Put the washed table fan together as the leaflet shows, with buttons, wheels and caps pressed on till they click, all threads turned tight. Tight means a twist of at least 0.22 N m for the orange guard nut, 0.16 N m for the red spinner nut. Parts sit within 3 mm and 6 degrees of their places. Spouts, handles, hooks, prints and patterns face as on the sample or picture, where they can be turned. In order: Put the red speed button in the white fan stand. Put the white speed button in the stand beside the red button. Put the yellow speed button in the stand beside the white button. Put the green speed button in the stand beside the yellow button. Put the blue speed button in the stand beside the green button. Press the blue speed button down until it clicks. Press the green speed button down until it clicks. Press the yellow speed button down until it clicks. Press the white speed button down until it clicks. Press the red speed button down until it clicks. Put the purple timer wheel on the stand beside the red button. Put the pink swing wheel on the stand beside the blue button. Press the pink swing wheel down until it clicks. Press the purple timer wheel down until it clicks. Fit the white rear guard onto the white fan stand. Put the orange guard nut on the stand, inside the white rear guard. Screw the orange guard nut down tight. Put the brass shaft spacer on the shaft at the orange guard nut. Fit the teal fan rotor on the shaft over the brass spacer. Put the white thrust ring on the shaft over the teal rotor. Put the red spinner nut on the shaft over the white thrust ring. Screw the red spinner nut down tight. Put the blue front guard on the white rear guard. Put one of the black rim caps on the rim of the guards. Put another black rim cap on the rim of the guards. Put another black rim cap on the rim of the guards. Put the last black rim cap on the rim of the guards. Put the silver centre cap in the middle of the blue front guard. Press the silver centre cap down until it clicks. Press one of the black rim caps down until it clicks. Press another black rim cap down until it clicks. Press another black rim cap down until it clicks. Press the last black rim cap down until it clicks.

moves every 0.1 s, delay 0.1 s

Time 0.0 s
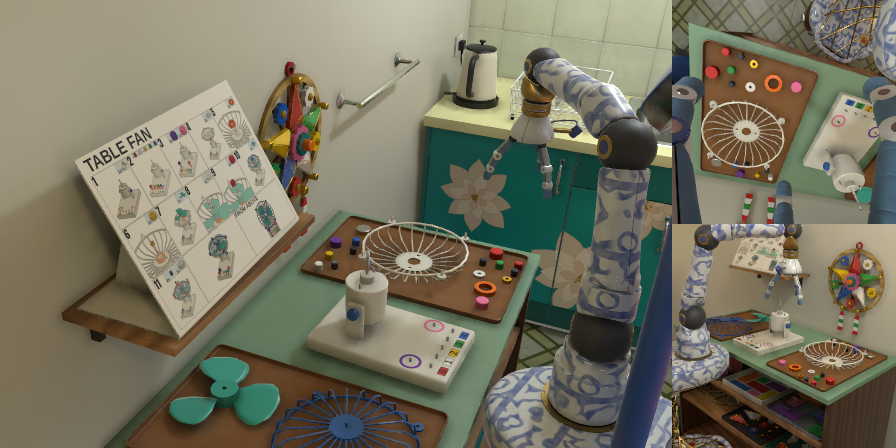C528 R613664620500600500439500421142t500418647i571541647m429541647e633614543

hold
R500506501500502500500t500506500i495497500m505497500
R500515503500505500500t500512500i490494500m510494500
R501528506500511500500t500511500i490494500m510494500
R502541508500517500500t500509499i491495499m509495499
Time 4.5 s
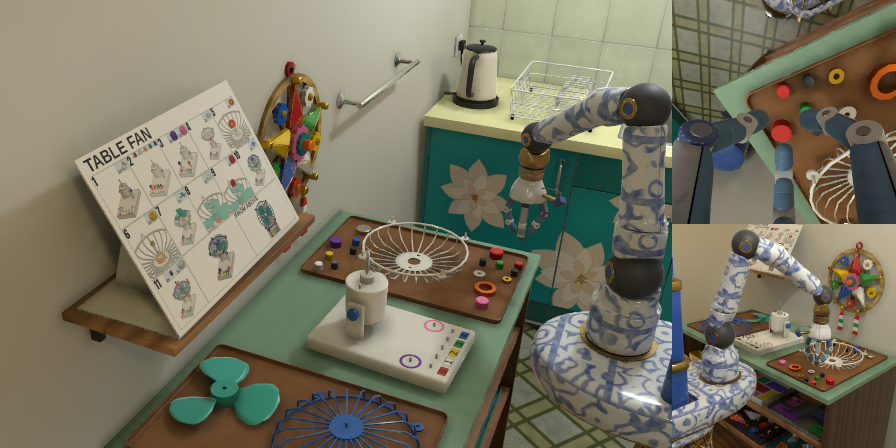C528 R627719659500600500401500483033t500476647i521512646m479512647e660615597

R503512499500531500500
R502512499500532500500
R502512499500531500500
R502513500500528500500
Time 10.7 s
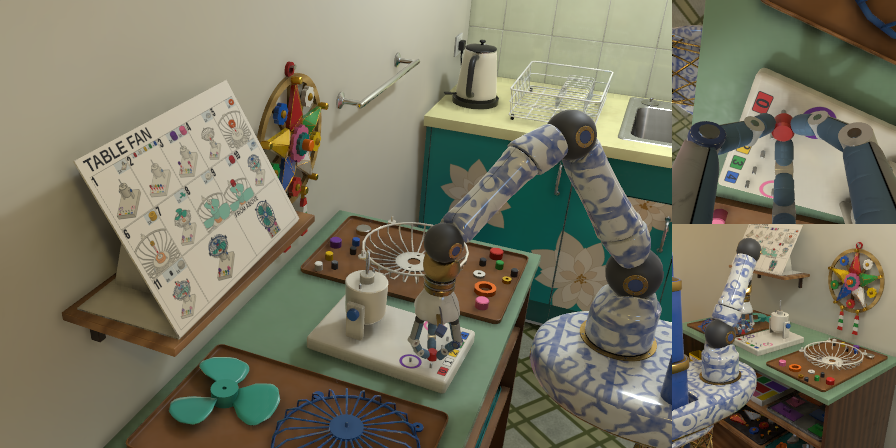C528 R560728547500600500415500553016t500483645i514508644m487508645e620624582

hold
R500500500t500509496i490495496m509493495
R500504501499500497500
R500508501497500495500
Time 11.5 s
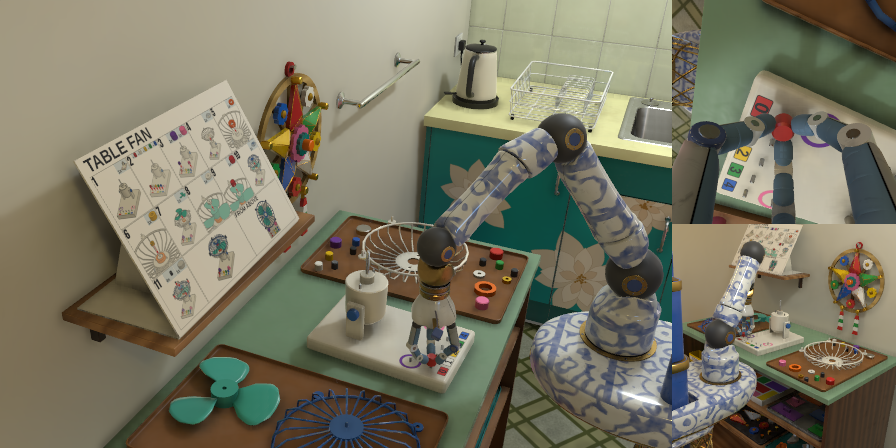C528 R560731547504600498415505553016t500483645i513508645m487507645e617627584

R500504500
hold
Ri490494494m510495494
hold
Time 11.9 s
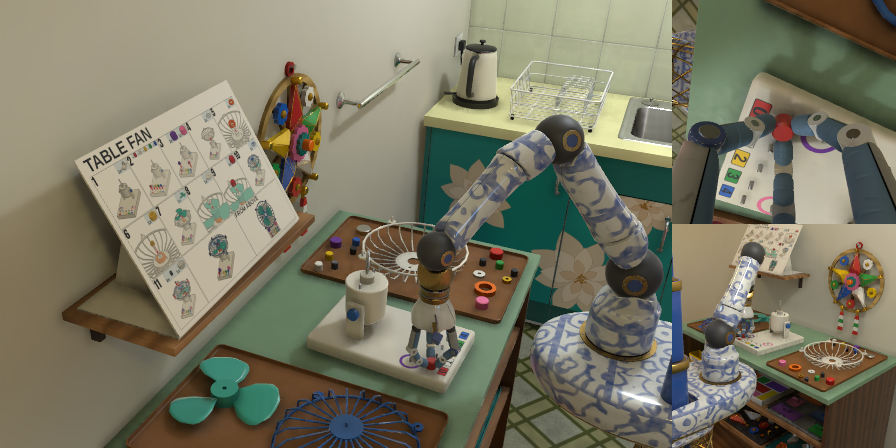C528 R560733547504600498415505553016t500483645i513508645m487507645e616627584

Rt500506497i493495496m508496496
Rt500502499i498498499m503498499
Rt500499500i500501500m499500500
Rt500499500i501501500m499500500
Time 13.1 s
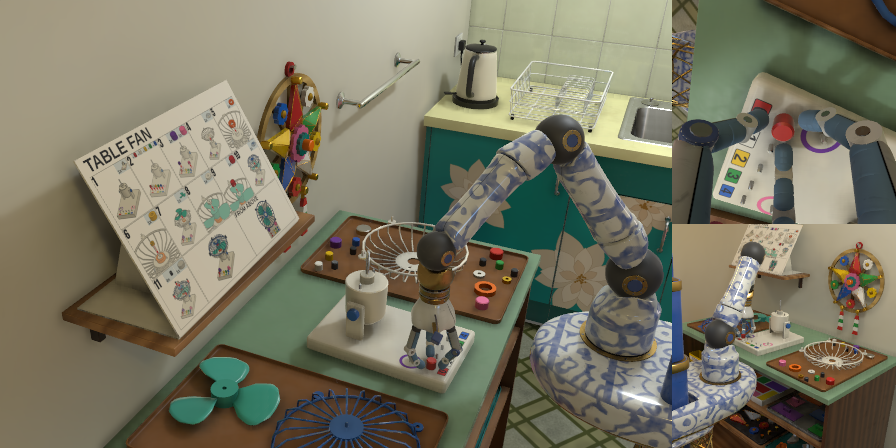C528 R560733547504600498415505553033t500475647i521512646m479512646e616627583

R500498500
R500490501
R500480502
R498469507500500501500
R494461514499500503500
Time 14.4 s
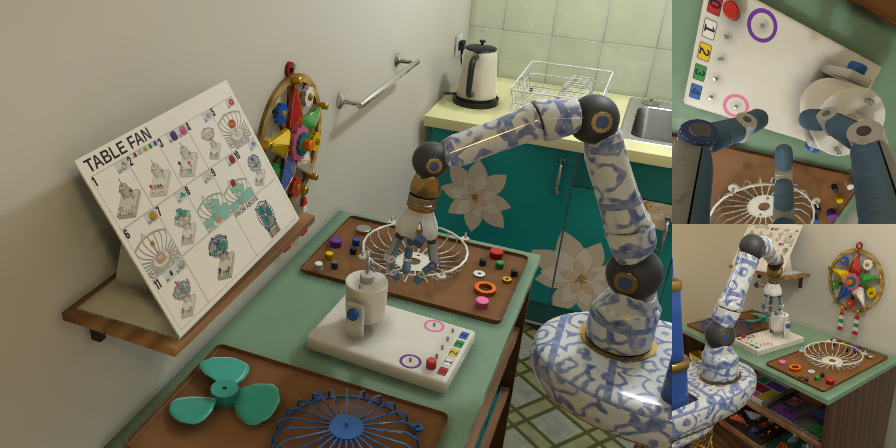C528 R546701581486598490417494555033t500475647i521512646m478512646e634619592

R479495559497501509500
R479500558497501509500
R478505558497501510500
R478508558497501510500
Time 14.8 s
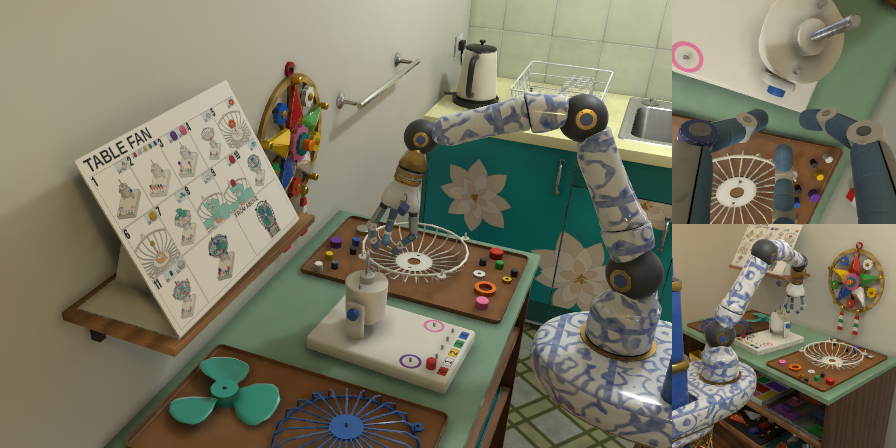C528 R536698605474595485418486556033t500475647i521512646m478512646e632624604

R478513556497501510500
R477518555497502509500
R476522553497502509500
R475527550497501509500
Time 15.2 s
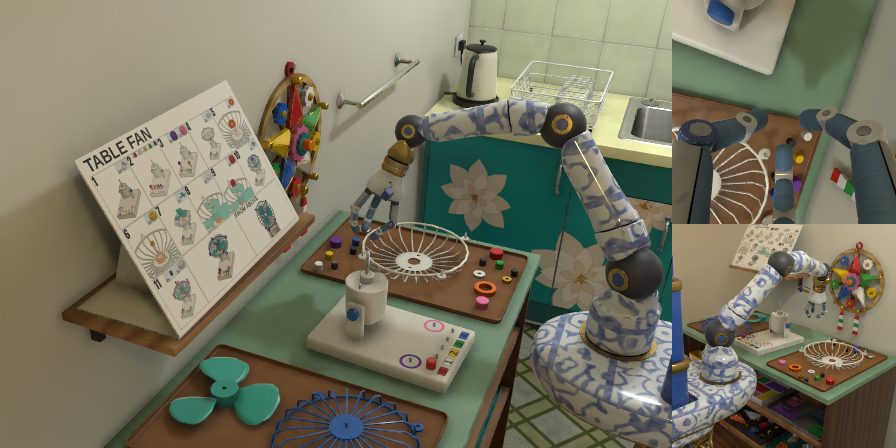C528 R526703629461590480422479558033t500475647i521512646m478512646e627634618

R474532547497501509500
R472536540498501508500
R471540530498501507500
R472542521499501506500
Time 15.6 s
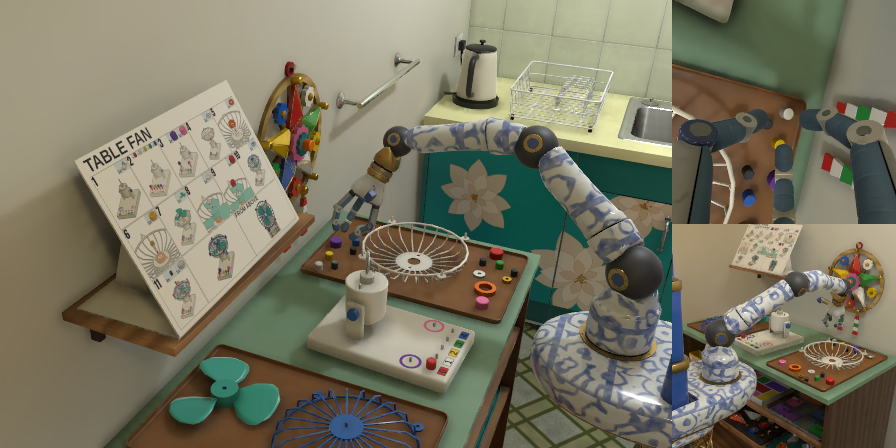C528 R514716649451583476425473561033t500475647i521512646m478512646e618653631

R477534509499501504500
R484524500
R491512496
hold
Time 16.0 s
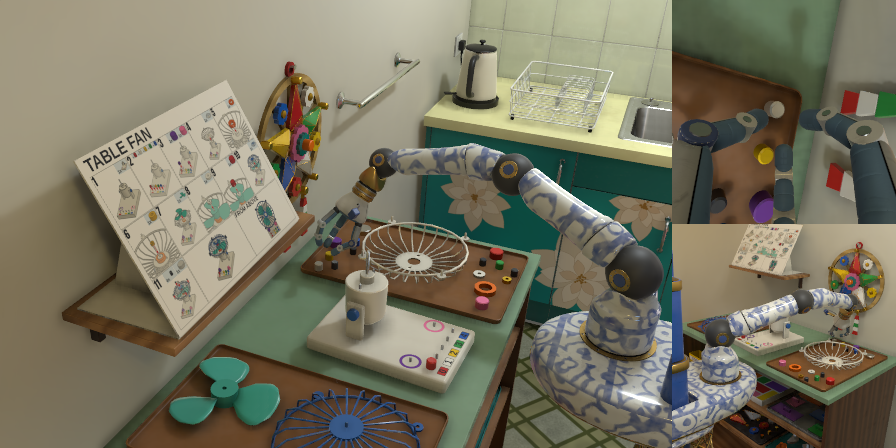C528 R504730655446580474427471562033t500475647i521512646m478512646e610670633

hold
R500500499500500501500
hold
R500499500
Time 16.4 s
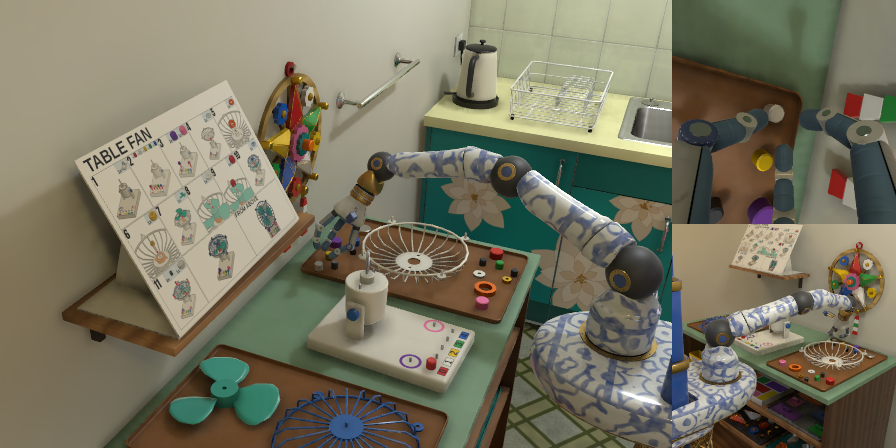C528 R503732654445580475427470562033t500475647i521512646m478512646e609670633

R499500500
R494509497
R489517494
R487519493
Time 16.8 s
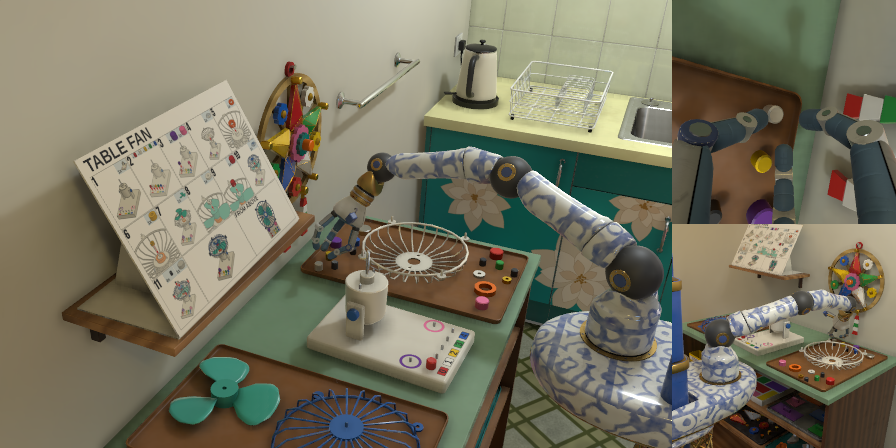C528 R503733654445580475427470562033t500475647i521512646m478512646e609671633

R490515495
R494508497
hold
hold
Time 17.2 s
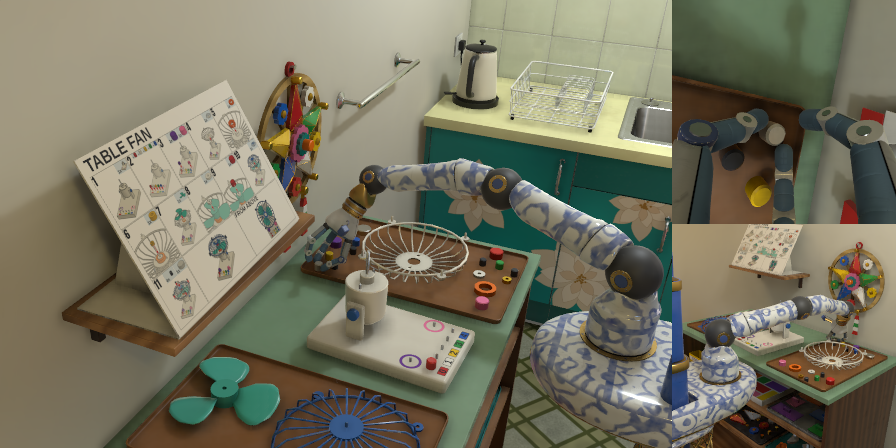C528 R498739651445580474427470562033t500475647i521512646m478512646e604677631

hold
hold
Rt500502501m502499501
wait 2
Rt500502500
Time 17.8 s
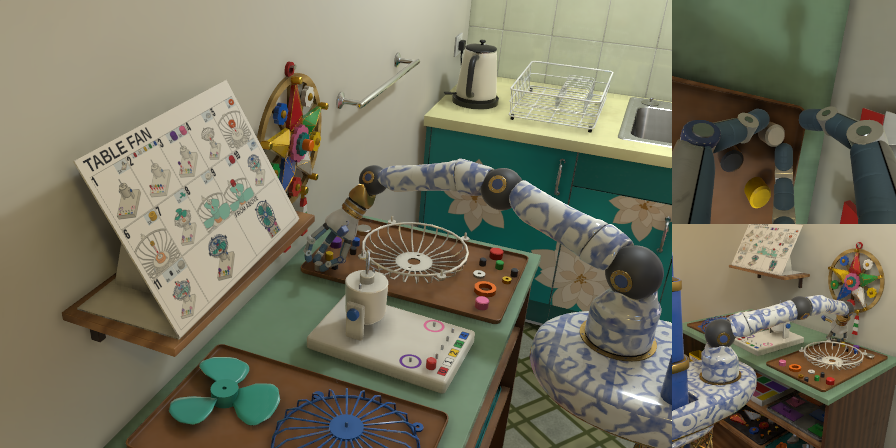C528 R498739651445580475428470562032t500476647i521512646m479512647e604677631

Rm502499500
Rt500502500
Rt500502500
Rm502499500
Rt500502500
Rt500502500
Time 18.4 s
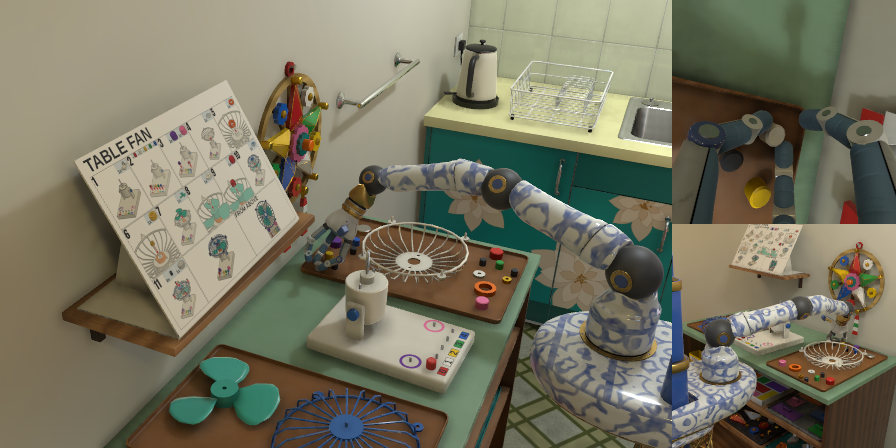C528 R498739651445580475428470562028t500480647i521512646m482510647e604677631

Rt500502500
Rt500503500
R500498500
R503490501t500503500
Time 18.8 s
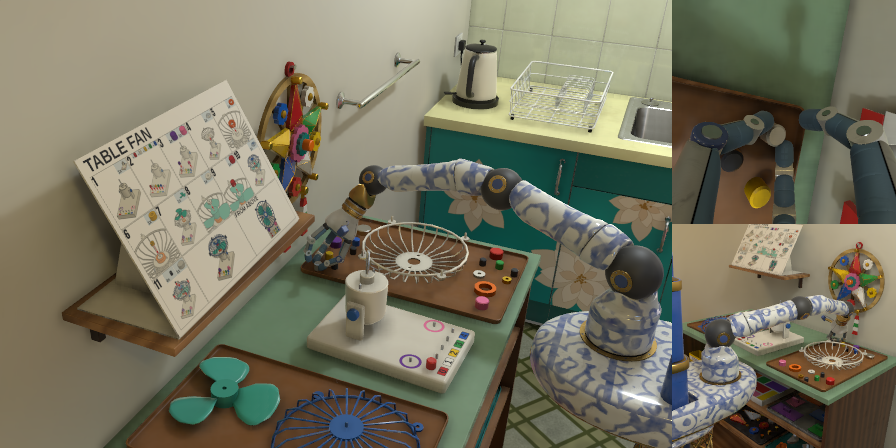C528 R498739651445580475428470562027t500481648i521512646m482511648e604677631

R507481502t500504499
R514472498500498500500t500505499
R522467490500496500500e525465507
R531466477500494500500e535455507
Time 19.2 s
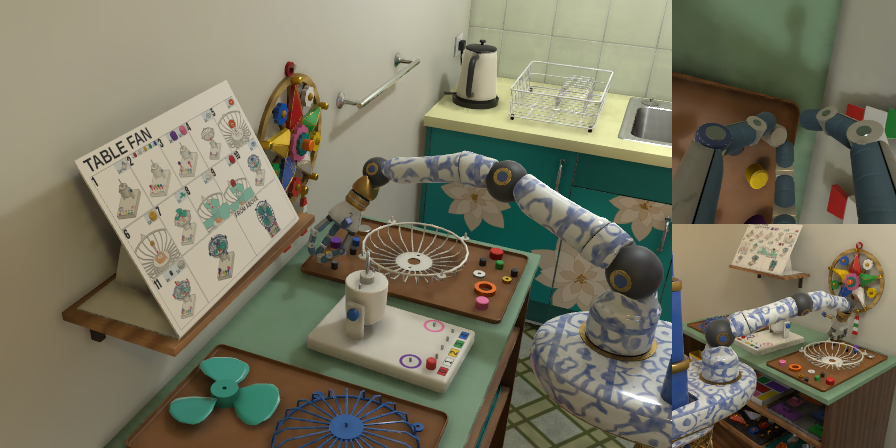C528 R501732651445580474427470561026t500483648i521512646m482512648e608670632

R537469467500492500500
R540472459500490499500
R540477456499489499500
R539481453499488499500
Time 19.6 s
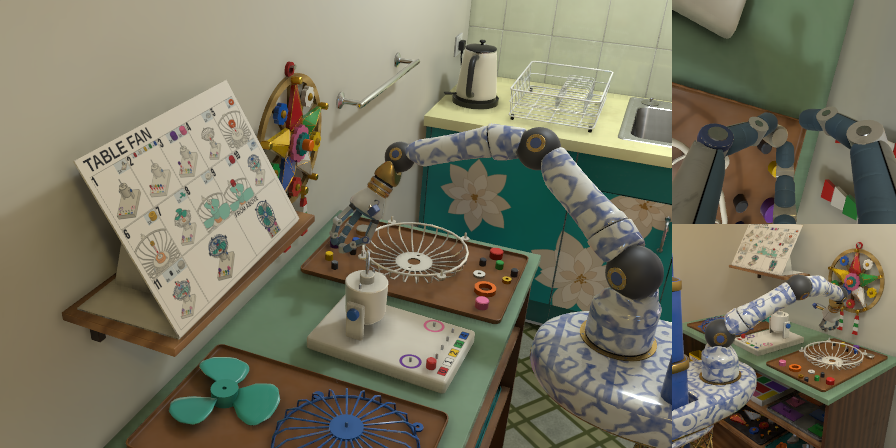C528 R516719639448580469421469553026t500484648i521512646m481512648e624650633

R538484452499488499500
R536486450499487499500
R535487448499487500500
R533490446499487500500
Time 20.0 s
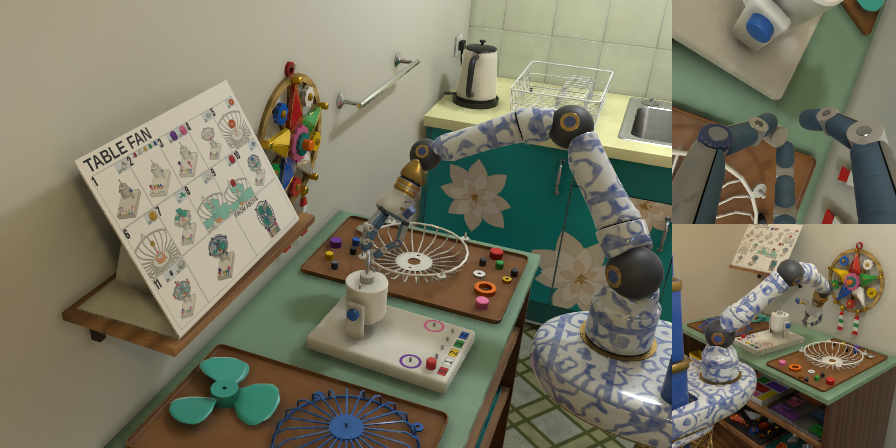C528 R533712619454580461413469539026t500484648i521512646m481512648e638636628

R532492445499487499500e520483486
R530495444499487499500e517486487
R528498444499487500500e513488487
R526501442499487500500e508490487
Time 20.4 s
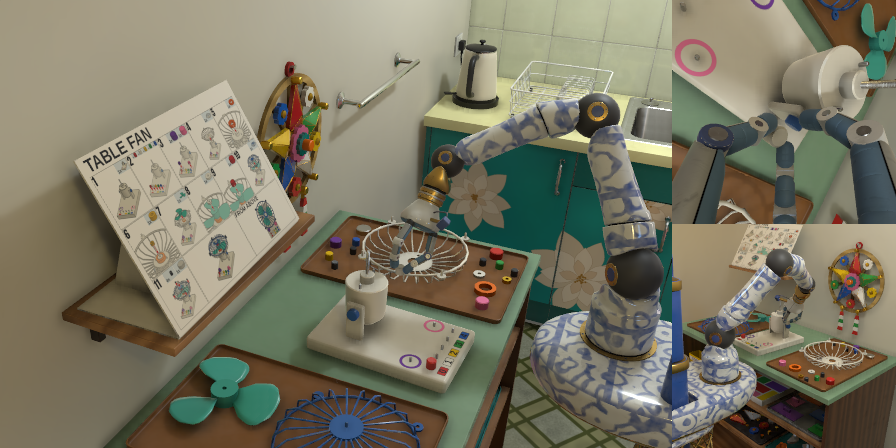C528 R548709596462580454408469523026t500484648i521512646m481512648e647628621

R523504440499488499500e503492488
R520510440499489499500
R516516442499490500500
R511524450499491500500
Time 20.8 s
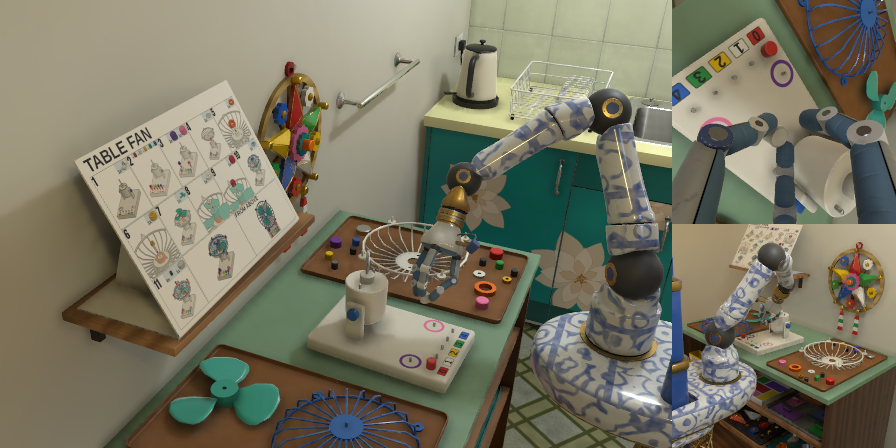C528 R559711571471580448405470507026t500484648i521512646m481512648e649624616

R506530460500493500500
R503530477500496500500
R501523491500498500500
R500512499
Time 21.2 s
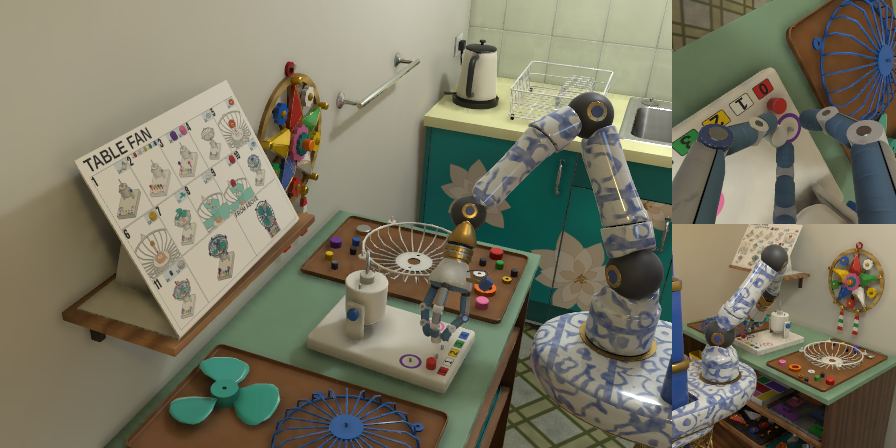C528 R563723554476580445405470498026t500484648i521512646m481512648e639626616

R500504500
hold
hold
hold
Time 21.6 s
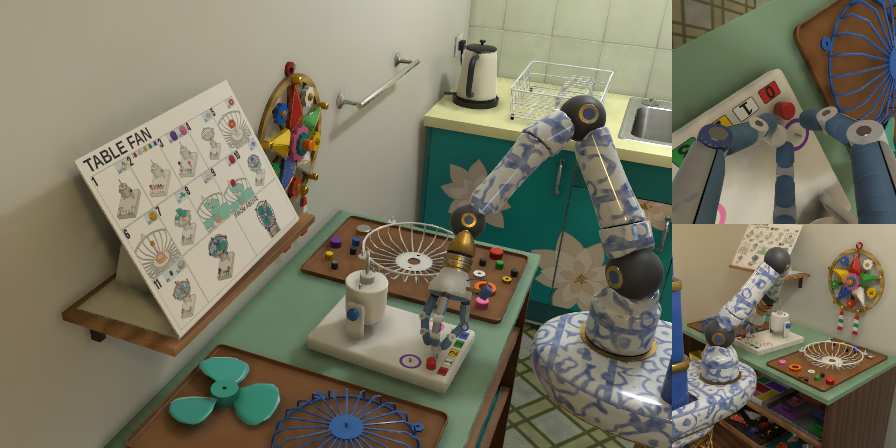C528 R563726554476580445405470497026t500484648i521512646m481512648e637628617

hold
R501504500501500504500
R503508500502500507500
R504509500501500506500
R503508500501500503500
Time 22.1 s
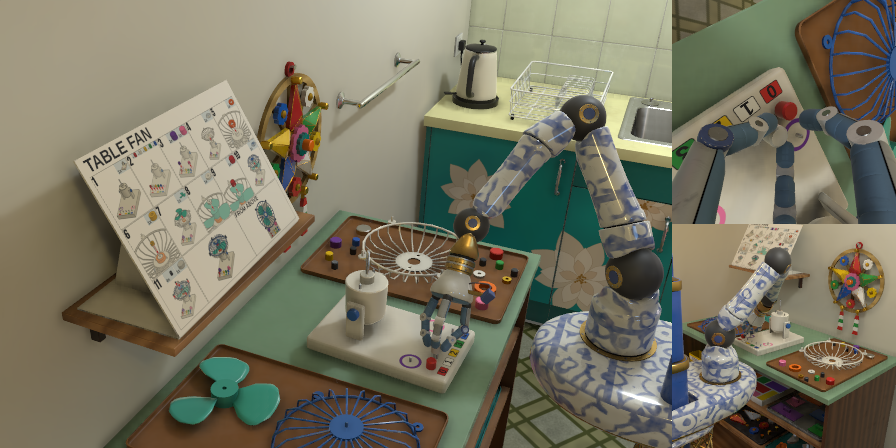C528 R563728554472579446406465497026t500484648i521512646m481512648e638628618

R501508500
R500508500
hold
R500501500
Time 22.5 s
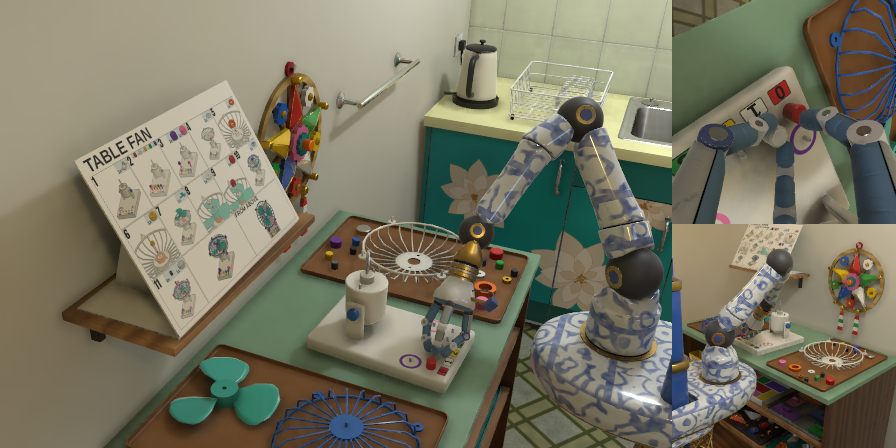C528 R564732554470579447407463496026t500484648i521512646m481512648e637630619

R500500500500500501500
R500500500
hold
Rt500502499m502498499
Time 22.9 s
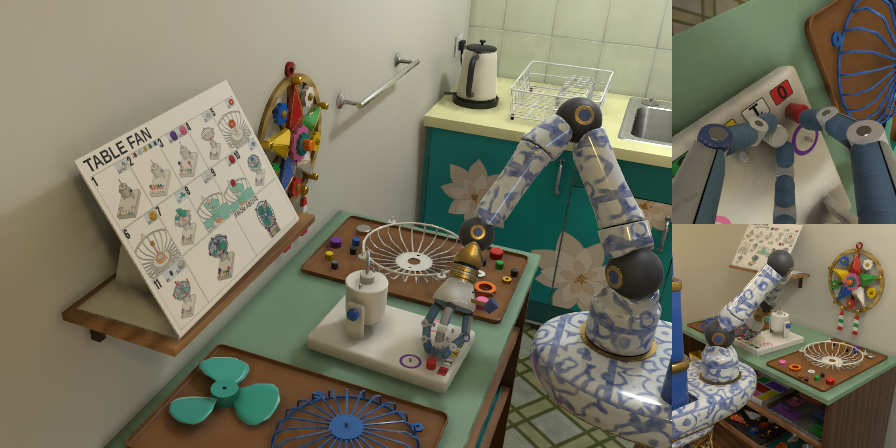C528 R564732554470579446408462497026t500484648i521512646m481512648e636630620

Rt500501500m501499500
Rt500499500m499500500
Rt500498500i501501500m499501500
R500498500t500498500i502501500m498501500
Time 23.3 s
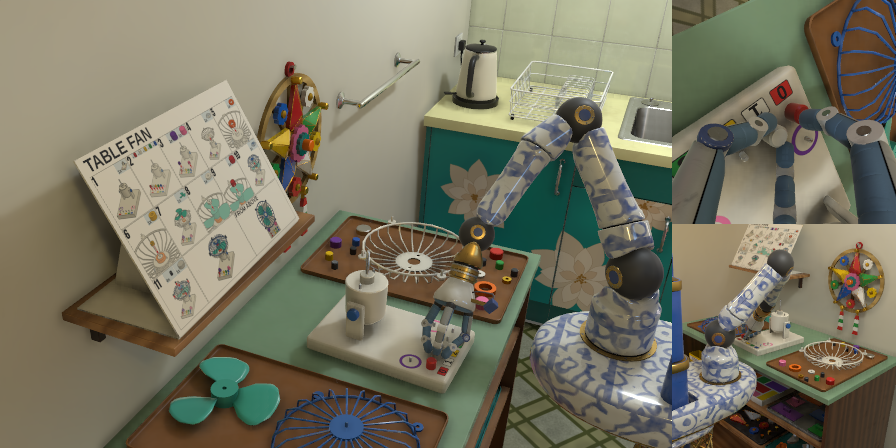C528 R564732554470579446408462496027t500484648i521512646m481513648e636630620

R501491503t500497500i503502500m497501500
R503482507t500494499i506503500m495502499
R502475517502500499500t500492499m498501499
R499473528505500499500t500494499i502501500m500500499
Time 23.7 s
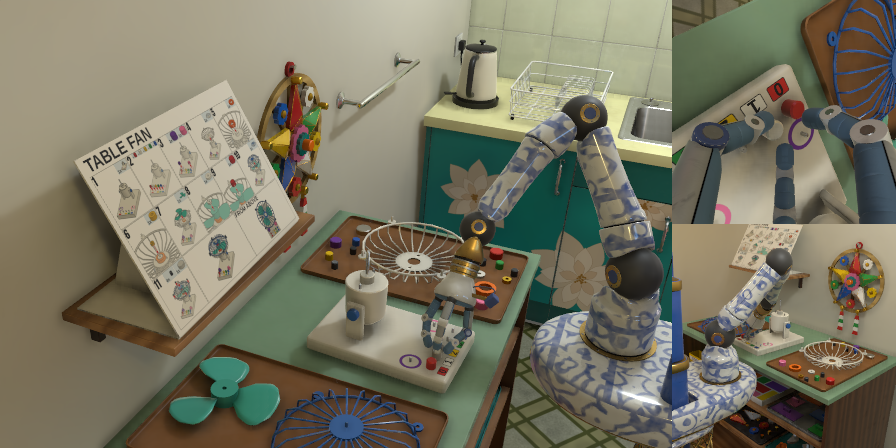C528 R565728555469579447408462497034t500480648i524514646m478514648e640628619

R494475540507501499500i499500500m501499499
R489477551509501499500i497499500
R484482556510501499500i497498501
R480486557512501498500t500501500i496498501m500499500
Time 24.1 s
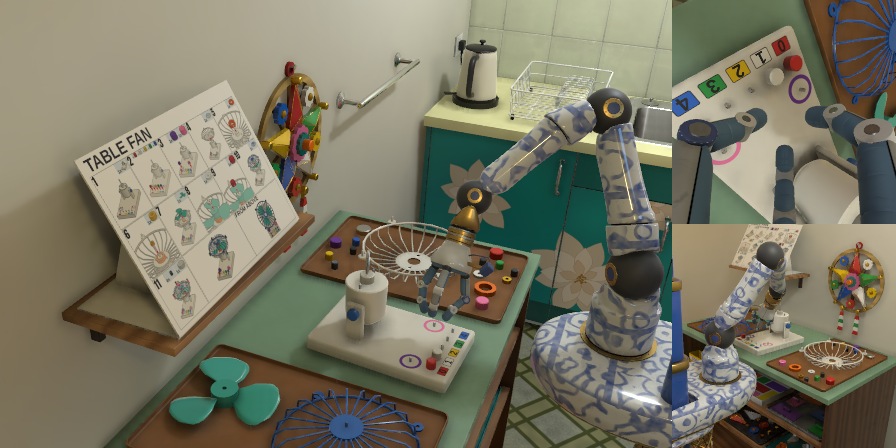C528 R562717571470584455407463494039t500474647i526515646m478514647e649623614

R478490556513501498500i497498500
R476492556514502498500
R474494556514502498500
R473497555515502499500
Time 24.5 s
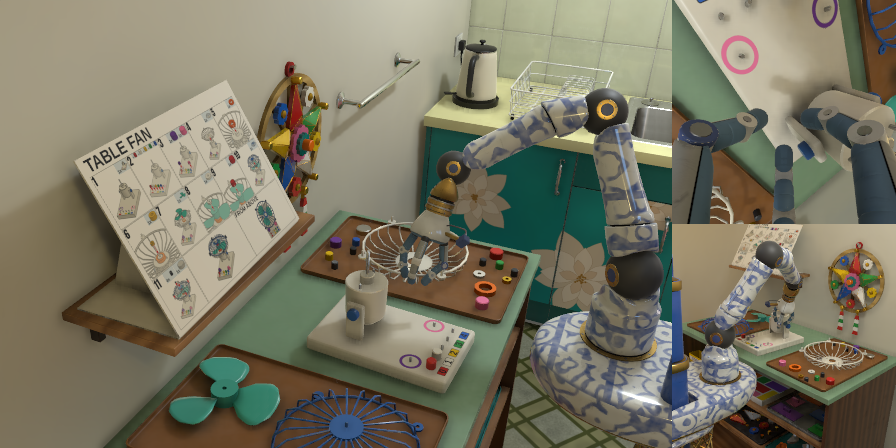C528 R552712596471591471406467489035t500475647i522513647m478513647e645623613

R471500555516502499500
R470502553515502498500e472516509
R468505553515502498500e468520511
R467507552515502499500e467522508
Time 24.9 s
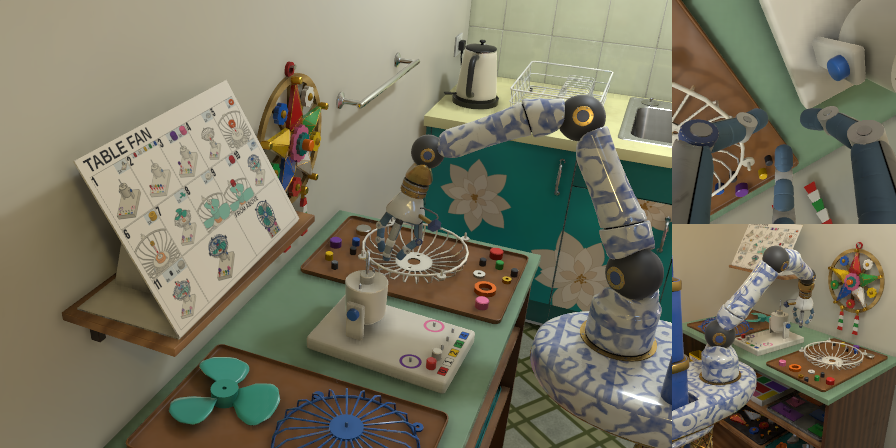C528 R540712619473596491405471485035t500475647i522513647m478513647e634628616

R466509551515501499500
R464512550515501499500
R464516549514502499500
R464519546513502500500
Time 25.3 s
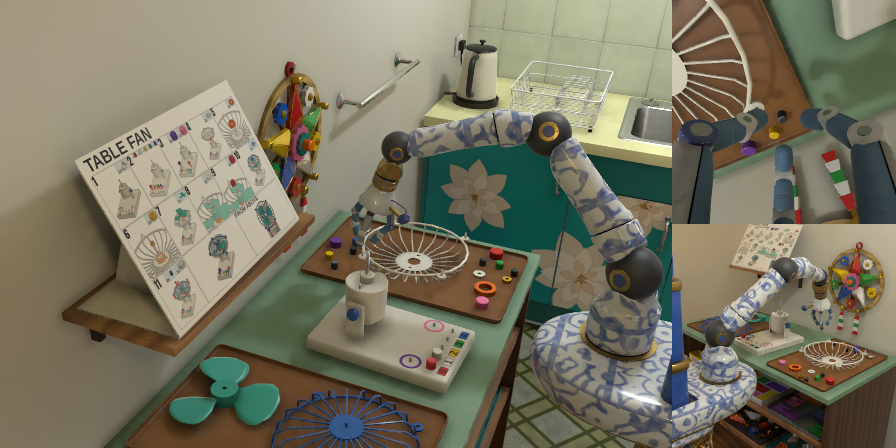C528 R525715642474596510405477481035t500475647i522513647m478513647e620640619

R465524542511501500500
R468527537510500500500
R478527525508500500500
R487522514505500500500
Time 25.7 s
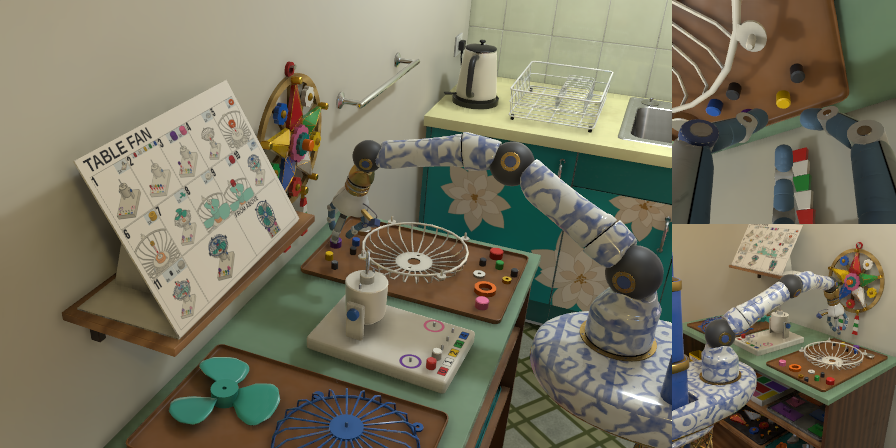C528 R511724660476594524404480480035t500475647i522513647m478513647e603659619

R494513505
R497506501
hold
hold
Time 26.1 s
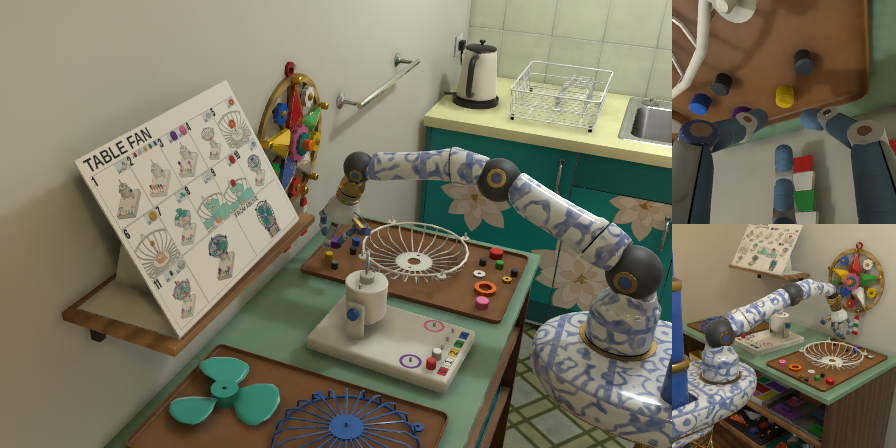C528 R507730664476593528404481479035t500475647i522513647m478513647e599666619

R499507500504500503500
R499514500506500505500
R498516501505500504500
R496517504
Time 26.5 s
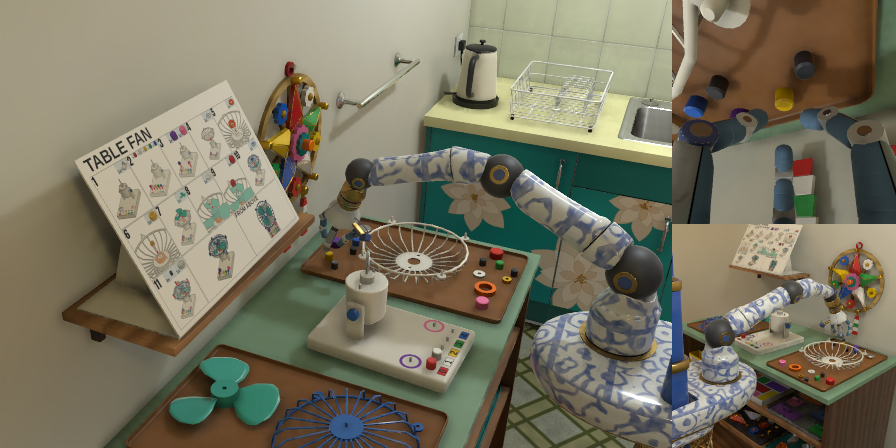C528 R507733664472590533405479478035t500475647i522513647m478513647e601663619

R496515504501500501500
R497511504
R498506502
R499502501
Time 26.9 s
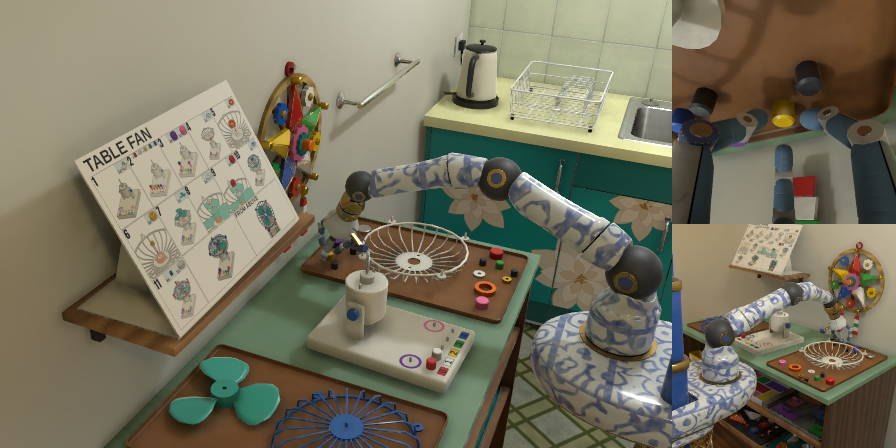C528 R505739665471589535405477478035t500475647i522513647m478513647e599666619

hold
hold
Rt500502501i498499501
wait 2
Rt500502500
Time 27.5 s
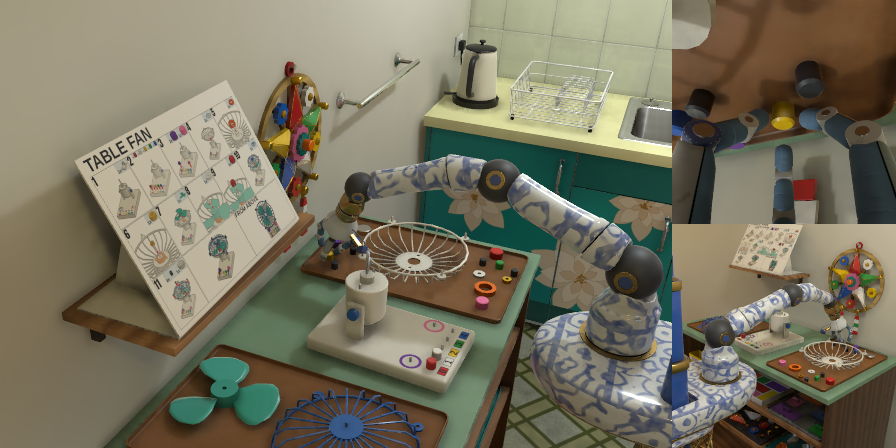C528 R505740666471589535405477478033t500476648i521512647m478513647e599666619

Ri498499500
Rt500502500
Rt500502500
Rt500502500i498499500
Rt500503500
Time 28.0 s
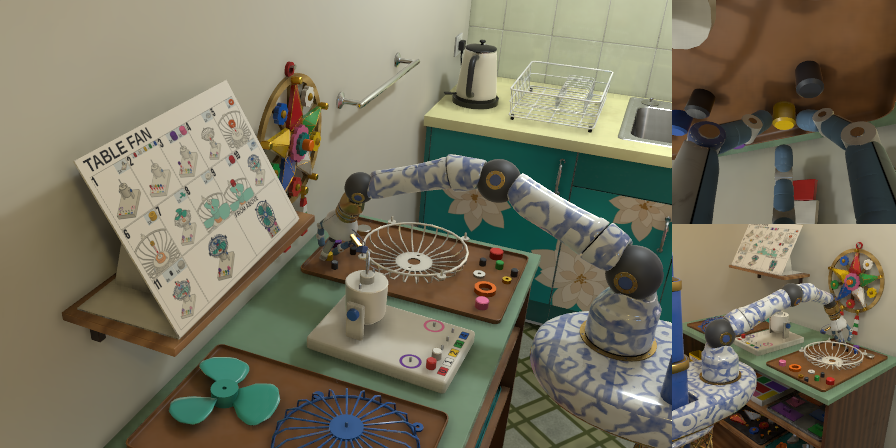C528 R505740666471589535405477478029t500479648i519511647m478513647e599666619

Rt500503500
Rt500503500
Rt500504499i499499500
R501498500t500505499
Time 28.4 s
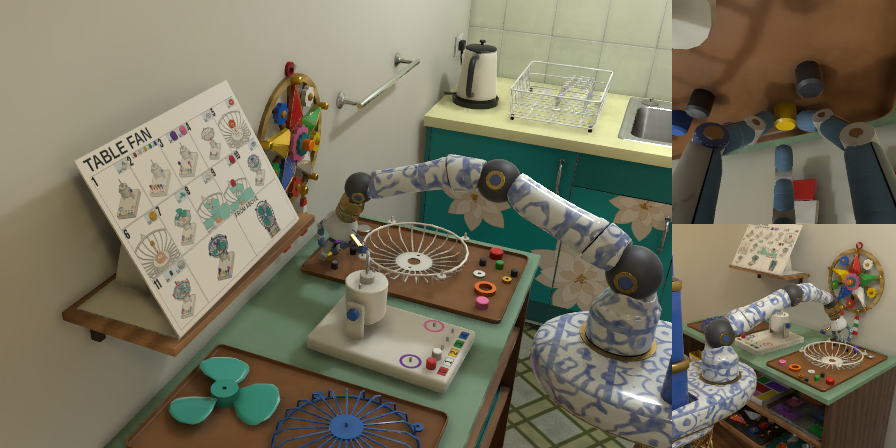C528 R505740666471589535405477478028t500482648i518511648m478513647e599666619

R502490498t500505498
R504480495500501500500t500506498
R510472488500505500500t500506497e510476495
R517468480500511500500e512467490
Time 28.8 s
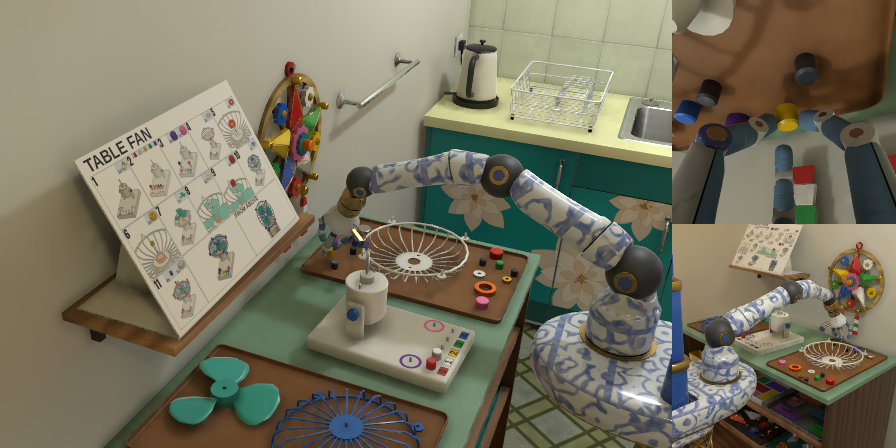C528 R506734664471589535405477479026t500486647i519512649m478513647e600663619

R525467470500518500500
R530467460499525500500
R534470456499529499500
R535473454499530499500
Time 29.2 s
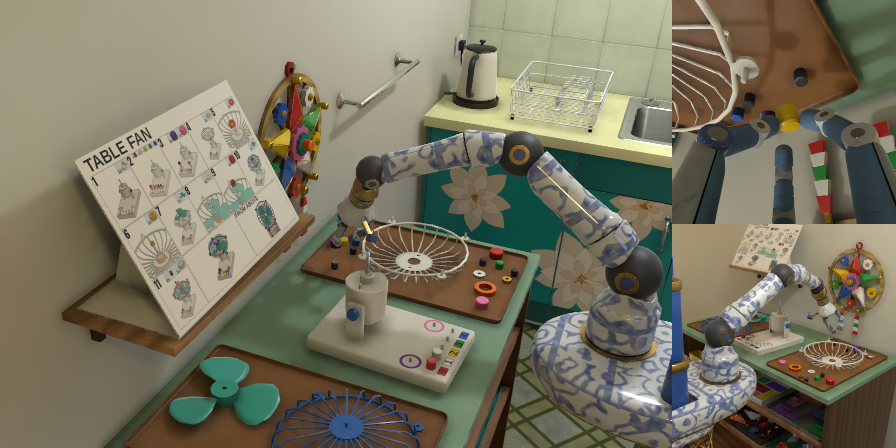C528 R518720651481589542403476508026t500487646i520513649m478513647e606646611

R536477452500530499500
R535480450500528499500
R534482448499523499500
R534485447499517499500
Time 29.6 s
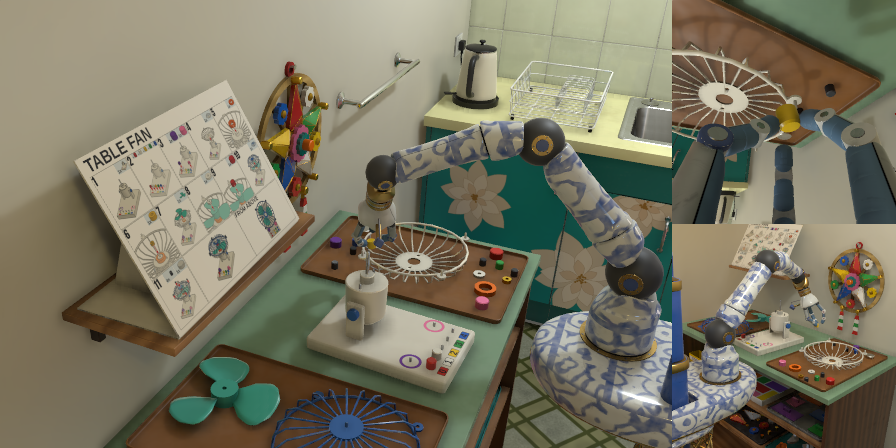C528 R534711631500589546414476546026t500487646i520513649m478513647e612634597

R534489446499510499500
R533493444
R532497444e522483482
R530500442
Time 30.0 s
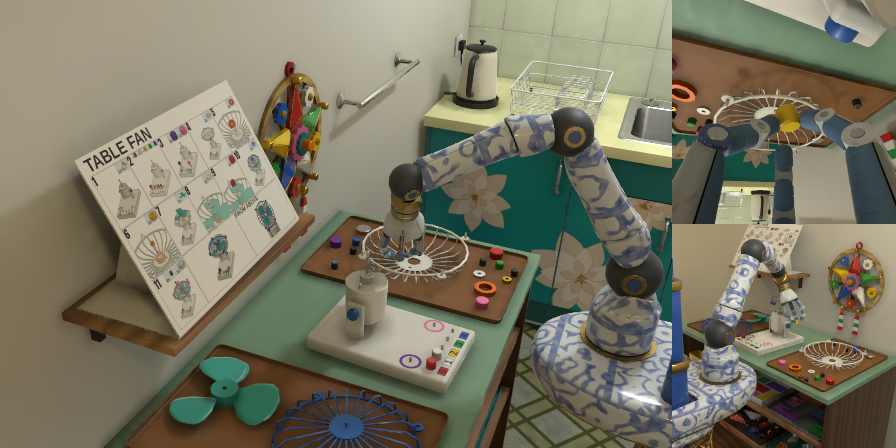C528 R549707608505589546420476555026t500487646i520513649m478513647e621624586

R528505441
R526511441
R522518442
R519523443
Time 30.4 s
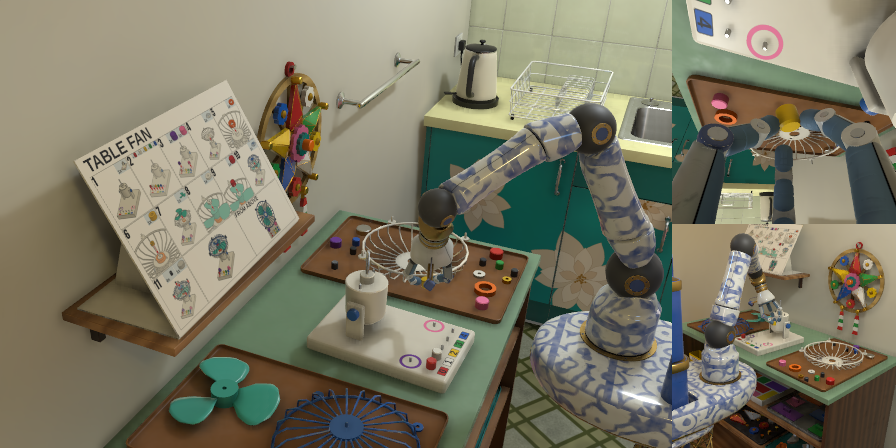C528 R562710584505589546420476555026t500487646i520513649m478513647e628620579

R513529451
R509532461
R504528477
R502522490
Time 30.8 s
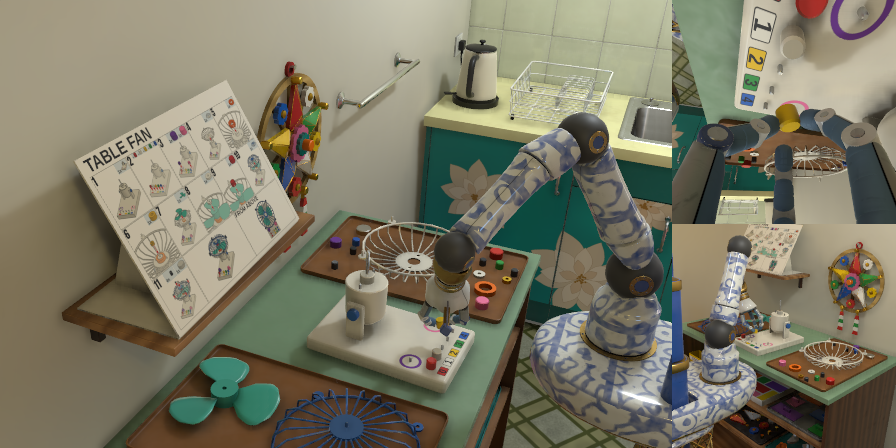C528 R567722565506589546420477555026t500487646i520513649m478513647e623622573

R501512498
R500504500
hold
hold
hold
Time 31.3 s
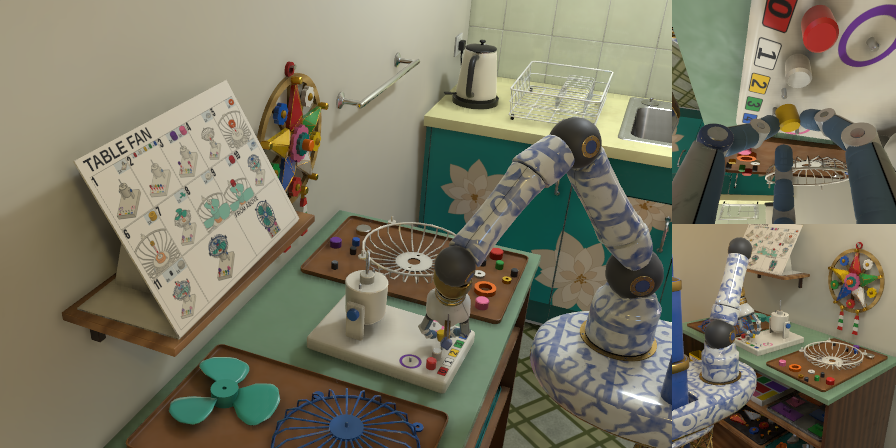C528 R568727564506589545420477556026t500487646i520513649m478513647e620624571

R501501499500500504500
R503503498501500508500
R504503498501500509500
R503503498500500509500
